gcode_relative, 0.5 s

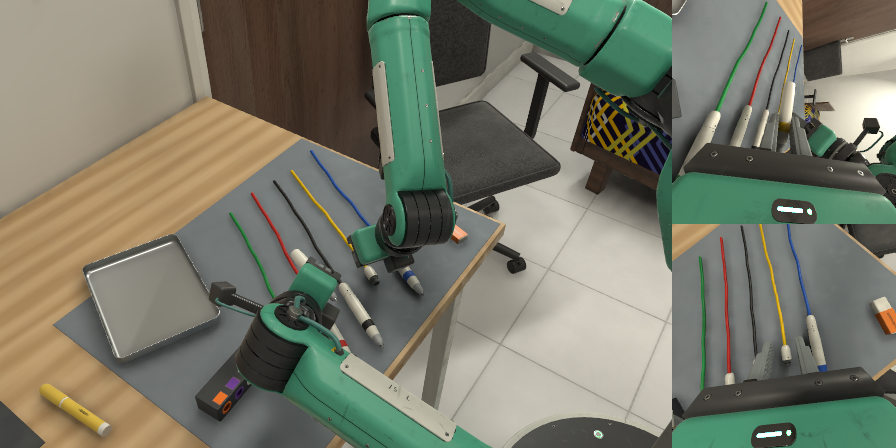R 454 -340 51, 8 -56 -82, -99 -13 -1, 33. L 562 -264 104, -43 -78 -46, -56 -17 81, 17. Camera 703 289 737, -21 -70 -68, -96 30 0

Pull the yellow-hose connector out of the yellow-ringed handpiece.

T1 G91 G1 X-3.3 Y-52.1 Z47.0
T2 G91 G1 X-0.1 Y-0.2 Z0.0 A0.0 B0.0 C0.0 S0.5
